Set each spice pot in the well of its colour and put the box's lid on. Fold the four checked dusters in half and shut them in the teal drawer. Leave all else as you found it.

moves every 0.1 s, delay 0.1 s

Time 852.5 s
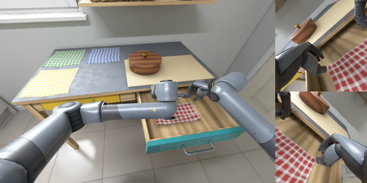C545 R579615357499600506479493597022t517527623i525565625m506566625r487540567e615591248 L528617350499600506507506400027t517475623i525432624m506432624r487460567e441583304 E500545

R504523502499500500500t501518495i499491497m500492496r500500497 L504522504499500500500t500496500i500503500m500503500e502503498
R502523504t500499500i500499500m500499500r500500499 L503522505499501500500t501489497i499506498m500505498r500500499e502504498
R500520506499500499500t501505499i500497500m500497500r500500499 L501520507t500499500i500501500m500501500e501505497
R499517507499500499500t499491503i500505502m500504502r500500502 L499517508499500499500t500494498i500503499m500503499e501503498
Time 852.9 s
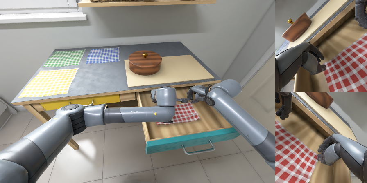C545 R580625358499600505478495597009t517536622i525561624m506561623r487540565e614593247 L530627351499600505507505400014t517467622i525438624m506437624r487460567e443585303 E500545

R499513507499500500500t499495502i500503501m500502501 L498513507t501488496i500506498m500506498r500500497
R499509505499500500500 L499509506499500500500t500503501i500499501m500499501r500500501
R499504503 L499505504r500500501
R500501501
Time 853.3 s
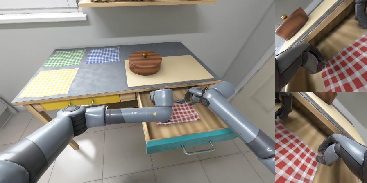C545 R580630361499600503478497598017t516530624i525564625m506564624r487540567e612595250 L529632354499600503507503400008t517464622i525439624m506439624r487460566e443587302 E500545

Li500498500
hold
hold
R500501500 L500501500
R500502500 L500502500
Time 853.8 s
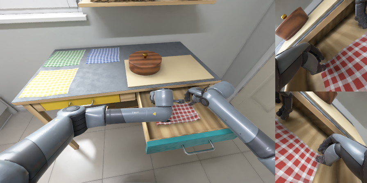C545 R580630361499600503478497598017t516530624i525564625m506564625r487540567e612595250 L529632354500600503507503400018t517470624i525436625m506436625r487460566e443587302 E500545

R500503500 L500503500
R500503500 L500503500
R500503500 L500503500
R500503500 L500503500
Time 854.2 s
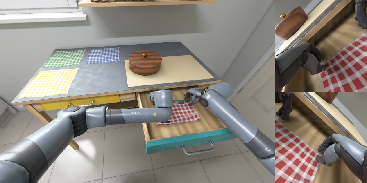C545 R580631361499600503478497598017t516530624i525564625m506564625r487540567e612595250 L529633355500600503507503400018t517470624i525436625m506436625r487460566e443587302 E500545

R500504500 L500504499
R500504500t501500500
R500504500
hold
Rt501500500
R500504500
Lt500502501
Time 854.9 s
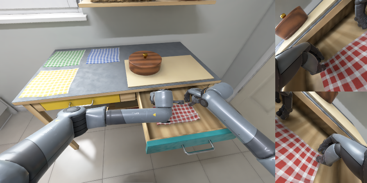C545 R580632361499600503478497598017t516530623i525564625m506564625r487540567e612596251 L529633355500600503507503400017t517469624i525436625m506436625r487460566e444587302 E500545

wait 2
Rt501505500i499494500m500495500 Lt500495500i500505500m500505500
hold
Ri499494500m500495500 L499504501t500495500i500505500m500506500
Rt500505500i499493500m500495500 Lt500495500i500505500m500506500
Rt500505500i499494500m500495500 Lt500495500i500505500m500506500
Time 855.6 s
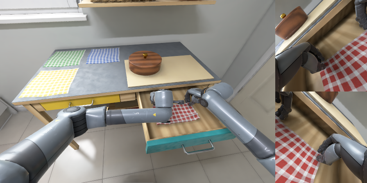C545 R580632361499600503478497598009t517533624i524558625m506559625r487540567e612596251 L529633355500600503507503400009t516466624i525440625m506441625r487460566e444587302 E500545

Ri499493499m500495500 Lt500495500i499505500m500506500
Rt500505500i499493499m500495500 Lt500495500i499506500m500506500
Rt501506500m500495500 Lt501494500i499506500m500506500
Rt501506500m500494500 Lt501494500i499506499
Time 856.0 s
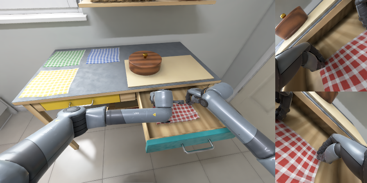C545 R580632361499600503478497598000t516537624i524551625m506553625r487540567e612596251 L529633355500600503507503400000t516461624i524446625m506448625r487460566e444587302 E500545

Rt501507499 Li500503499m500502499
Rt501510498i500497499m500496498 Lt502484494i499509496m500508495r500500499
Rt503522492i499490496m500491494r500500497 Lt504472487i499515493m500513492r500500497
R500504500t505532485i499484493m500486491 Lt505464481i498519491m500516490
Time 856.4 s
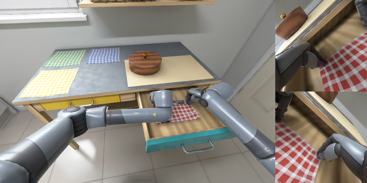C545 R580631361499600504478496598000t516539625i524550625m506550626r487540567e612596251 L529633355500600503507503400000t516459625i524450625m506452625r487460566e444587302 E500545

Rt505534482i499482492m500484490r500500497 Lt506464482r500500497
Rr500500497 Lr500500497
Rr500500497 Lt506466483r500500497
Rr500500497 Lr500500497
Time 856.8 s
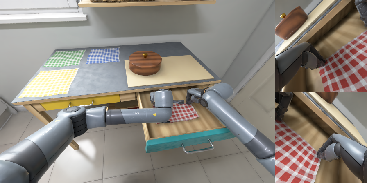C545 R580632361499600503478496598000t516542624i524548624m506549624r487540563e612596250 L529634355500600503507503400000t516457624i524450625m506454624r487460562e444587302 E500545

R501504500r500500497 Lr500500497
hold
Rr500501497 Lr500499498
L499504501
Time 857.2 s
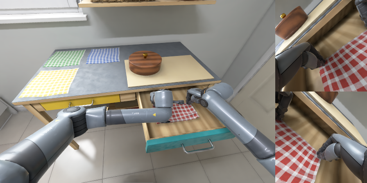C545 R580632361499600504478496597000t516542624i524548624m506549624r487540560e612596250 L529634355500600503507503400000t516457624i524450625m506454624r487460559e444587302 E500545

Lr500499499
Rr500501499 Lr500499499
Lr500499499
Rr500501499 Lr500499499
R501505501
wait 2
R501503499 L500503500
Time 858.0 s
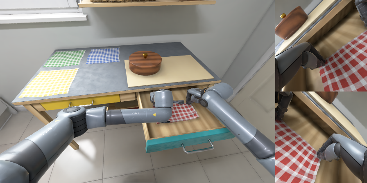C545 R580632361499600504478496597000t516542624i524548624m506549624r486543556e612596251 L529634355500600503507503400000t516457624i524450625m506454624r486457556e444587302 E500545

R501501499 L500501499
R501498498 L500498498
R501496497 L500495497
R501494497 L500493497
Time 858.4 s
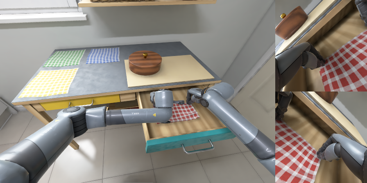C545 R580631360499600503478497598000t515542624i524548624m506549624r486543556e612595250 L529633354500600503507503400000t516457624i524450625m506454624r486457556e443587302 E500545

R500492497 L500492497
R500492497 L500492497
R501492497 L501493497t501501500i500499500m500495501r500500501
R501493497 L501494497r500501505
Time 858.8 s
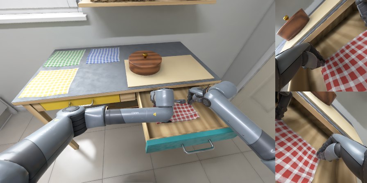C545 R580628359499600503478497598000t515542624i524548624m506549624r486543556e613594249 L529630352500600503507503400000t516457624i524450625m506453624r486457556e443587302 E500545

R500494498 L501494498r500502507
R500495499 L500495499t501497499i500502499m500499500r500502507
R500496499 L500497499t501492497i500504498m500502499r500500501
L500498499t501494498r500500497
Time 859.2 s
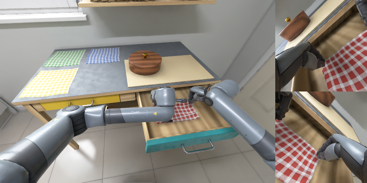C545 R580625358499600503478497598000t515542624i524548624m506549624r486543556e613594248 L530627352500600503507503400000t516458624i524448625m506449624r487460564e443586302 E500545

Lt501497499i500503499m500501500r500500497
Lr500501500
Lt500498499i500502500r500500502
Lr500500503
Li500502499
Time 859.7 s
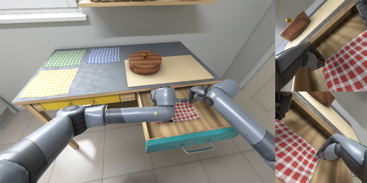C545 R580625358499600503478497598000t515542624i524548624m506549624r486543556e614593248 L530627351500600503507503400000t516458624i524447625m506450625r487460562e443586302 E500545

hold
Lr500500501
Lt501496499
Lr500500499
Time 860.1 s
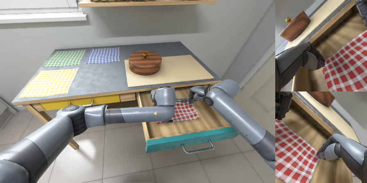C545 R580625358499600503478497598000t515542624i524548624m506549624r486543556e614593248 L530627352500600503507503400000t516458624i524447625m506450624r487459563e443586302 E500545

Lm500501499
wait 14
Lt500497499
L500501500t500498499i500501500m500499500
L500502501t500504499i500496500m500495500r500500501
L500503501t500510500i501491500m500489501r500500503
L500504502t500511500i501488501m500489501
L500504502i501492500
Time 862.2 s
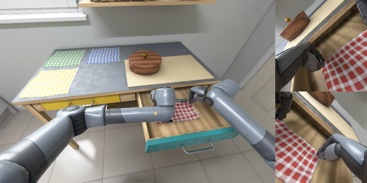C545 R580625358499600503478497598000t515542624i524548624m506549624r486543556e614593248 L530628352500600503507503400001t516462623i524444625m506445624r487460564e443586302 E500545

L500505502r500500501
L500505502499500500500i500501499
L500505502
L500504503
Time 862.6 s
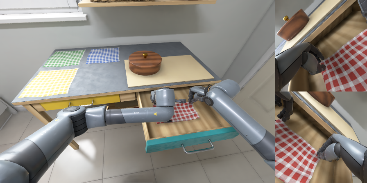C545 R580625358499600503478497598000t515542624i524548624m506549624r486543556e614593248 L530630353499600502507503400016t516469623i525437625m506438625r487460566e444587302 E500545

L500504502500499499500
L500504501
L499503501500500500500
hold
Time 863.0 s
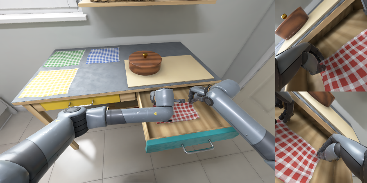C545 R580625358499600503478497598000t515542624i524548624m506549624r486543556e614593248 L530632354500600502508502400016t516470623i525437625m506438625r487460566e444588302 E500545

hold
L500500500
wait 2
L500501500
L500502500
L500503500
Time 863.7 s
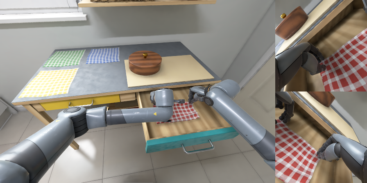C545 R580625358499600503478497598000t515542624i524548624m506549624r486543556e614593248 L530633354500600502508502400016t516470623i525437625m506438625r487460566e444588302 E500545

L500504500
L500504500
L500504500t501499501
L500505500
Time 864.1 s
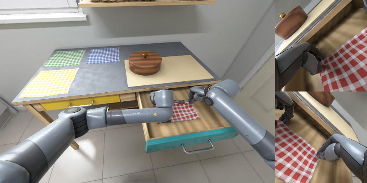C545 R580625358499600503478497598000t515542624i524548624m506549624r486543556e614593248 L530633354500600502508502400016t516470623i525437625m506438625r487460566e444588302 E500545

hold
L499504500
Lt502500500
hold
L500504500
hold
Lt502500500
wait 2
Lt501495500i500505500m500506500
Lt500495500
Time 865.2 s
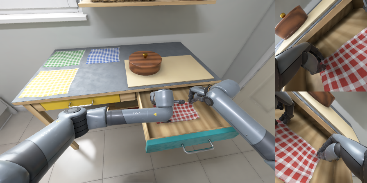C545 R580625358499600503478497598000t515542624i524548624m506549624r486543556e614593248 L530633354500600502508502400015t517469623i525437625m506438625r487460566e444588302 E500545

Li500505500m500506500
Lt500495500i499505500m500506500
Lt500495500i500505500m500506500
Lt500495500i499506500m500506500
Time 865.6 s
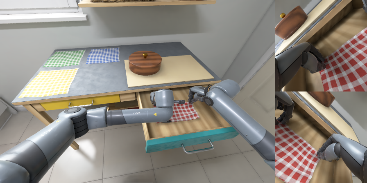C545 R580625358499600503478497598000t515542624i524548624m506549624r486543556e614593248 L530633354500600502508502400005t516465624i524443625m506445625r487460566e444588302 E500545

Lt501494500i499506500m500506500
Lt501494500i499506499m500504499
Lt501493500
Lm500503499
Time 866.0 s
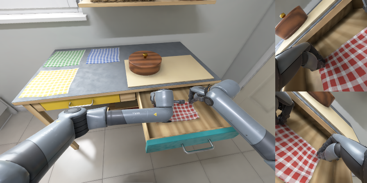C545 R580625358499600503478497598000t515542624i524548624m506549624r486543556e614593248 L530633354500600502508502400000t516461625i524449625m506451626r487460566e444588302 E500545

Lt502483494i499508497m500507496r500500499
Lt504471487i499515493m500513492r500500497
Lt506464481i498519491m500516490
Lr500500497
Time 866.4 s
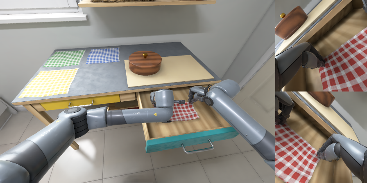C545 R580625358499600503478497598000t515542624i524548624m506549624r486543556e614593248 L530633354500600502508502400000t516458624i524450625m506453624r487460565e444588302 E500545

Lt506467483r500500497
hold
L499504500r500500497
hold
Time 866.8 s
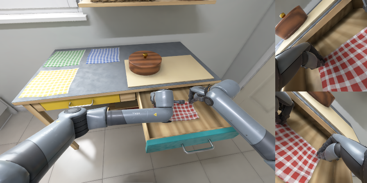C545 R580625358499600503478497598000t515542624i524548624m506549624r486543556e614593248 L530633354500600502508502400000t516456624i524449625m506454624r487460561e444588302 E500545

Lr500499497
hold
Lr500499498
Lr500499498
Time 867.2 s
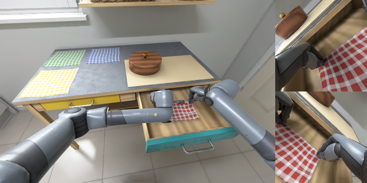C545 R580625358499600503478497598000t515542624i524548624m506549624r486543556e614593248 L530633354500600502508502400000t516456624i524449625m506454624r487459558e444588302 E500545

hold
Lr500499499
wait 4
L500500500
L499500499
L500498499
L500495498
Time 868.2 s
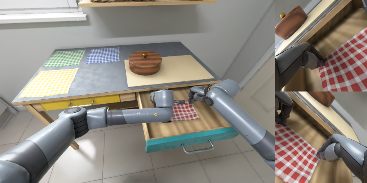C545 R580625358499600503478497598000t515542624i524548624m506549624r486543556e614593248 L530633354500600502508502400000t516456624i524449625m506454624r486457556e444588301 E500545

L500493497
L500493497t505468483
L500492498
L501492498
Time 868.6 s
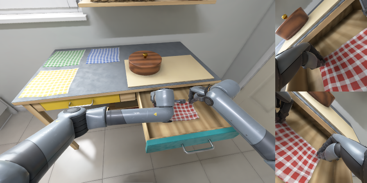C545 R580625358499600503478497598000t515542624i524548624m506549624r486543556e614593248 L530631353500600502508502400000t516456624i524449625m506454624r486457556e444588301 E500545

L500493498t501501500i500499500m500495501r500501504
L500494498r500502506
L500495498m500496500r500502507
Li500501499r500501506
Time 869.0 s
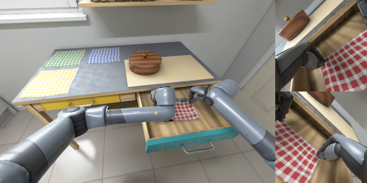C545 R580625358499600503478497598000t515542624i524548624m506549624r486543556e614593248 L530628352500600502508502400000t517458624i524448625m506451625r487459560e444587302 E500545

L500498500t500496499i500503499m500501500r500500503
L500499500t500497499m500501500
Lt501498499i500502499m500500499
Lt501499499i500501499m500499500
